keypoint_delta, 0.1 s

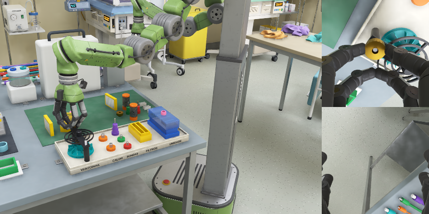R -114 533 1917, 0 100 0, -33 0 -94, 126, tips 18 -74 147, 18 74 147, -18 74 147, -18 -74 147. L -291 552 1007, -4 100 -7, 90 0 -44, 20, tips 18 17 146, 18 -18 146, -18 -5 142, -18 5 142. Base. Camera 650, 1 43 90, 100 -3 0

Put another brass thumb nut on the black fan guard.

R500500500500500500500500500 L497501504471500503514501508t500476488i500534482m500520488r500479488 B500500500
